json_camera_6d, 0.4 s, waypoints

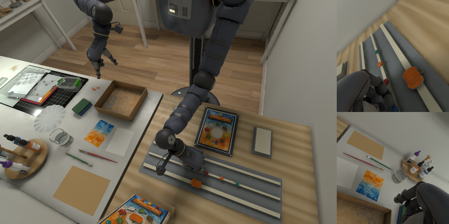R -285 -197 727, 11 55 83, -60 70 -38, 65, tips 15 -8 124, 15 99 126, 6 44 74, -10 40 66, -21 39 59. L 107 240 672, 13 55 82, -92 -23 31, 2, tips 18 -33 105, 19 -58 108, 7 -43 74, -10 -40 65, -21 -39 59. Base. Camera 705, -11 -55 -83
{"right": {"position": [-0.285, -0.197, 0.727], "rotation": [0.792, 0.457, -0.405, -0.601, 0.701, -0.385], "gripper": 0.065, "thumb": [0.015, -0.008, 0.124], "index": [0.015, 0.099, 0.126], "middle": [0.006, 0.044, 0.074], "ring": [-0.010, 0.040, 0.066], "little": [-0.021, 0.039, 0.059]}, "left": {"position": [0.107, 0.240, 0.672], "rotation": [-0.362, 0.799, -0.480, -0.923, -0.234, 0.307], "gripper": 0.002, "thumb": [0.018, -0.033, 0.105], "index": [0.019, -0.058, 0.108], "middle": [0.007, -0.043, 0.074], "ring": [-0.010, -0.040, 0.065], "little": [-0.021, -0.039, 0.059]}, "base": [0.000, 0.000, 0.000]}

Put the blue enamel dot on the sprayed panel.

{"right": {"position": [-0.286, -0.197, 0.726], "rotation": [0.792, 0.457, -0.405, -0.601, 0.701, -0.385], "gripper": 0.065, "thumb": [0.015, -0.008, 0.124], "index": [0.015, 0.103, 0.124], "middle": [0.006, 0.044, 0.074], "ring": [-0.010, 0.040, 0.065], "little": [-0.021, 0.039, 0.059]}, "left": {"position": [0.108, 0.231, 0.663], "rotation": [-0.363, 0.799, -0.479, -0.922, -0.235, 0.307], "gripper": 0.000, "thumb": [0.018, -0.036, 0.104], "index": [0.019, -0.054, 0.106], "middle": [0.007, -0.043, 0.069], "ring": [-0.010, -0.041, 0.061], "little": [-0.021, -0.039, 0.055]}, "base": [0.000, 0.000, 0.000]}
